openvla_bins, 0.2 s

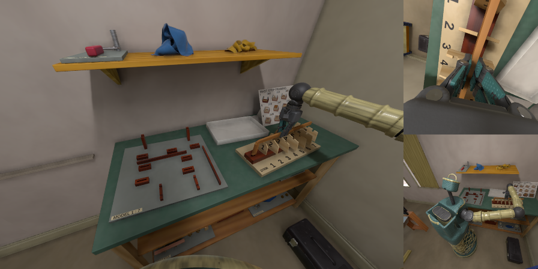R 457 -9 763, -1 82 58, -44 -52 73, 9. Base. Head 1 36. Camera 1485, 0 -81 -58

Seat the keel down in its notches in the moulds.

127 128 127 128 128 128 0 128 128 128 128 128
